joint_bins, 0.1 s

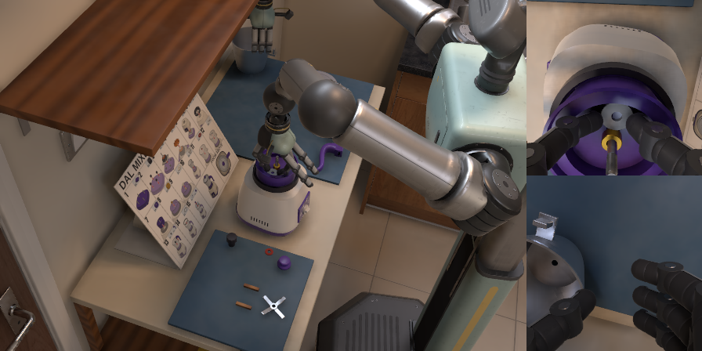R joints 107 47 -136 45 -74 32 -13, 589 -596 173, 0 0 -100, -19 98 0, 28, tips 0 -24 145, 23 22 146, 0 22 147, -23 22 147. L joints 119 1 -120 99 -57 25 -7, 481 -37 198, 0 0 -100, 97 -25 0, 17, tips 0 19 145, 23 -103 129, 0 -17 147, -23 -103 129. Torso joints 816. Base. Camera 427 989 1291, 5 -67 -74, -99 -13 5

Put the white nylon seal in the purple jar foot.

128 128 128 128 128 128 128 57 128 128 128 128 128 128 128 128 128 128 128 128 128 128 128 128 128 128 128 35 128 126 128 128 128 128 128 128 128 128 128 128 128 128 128 128
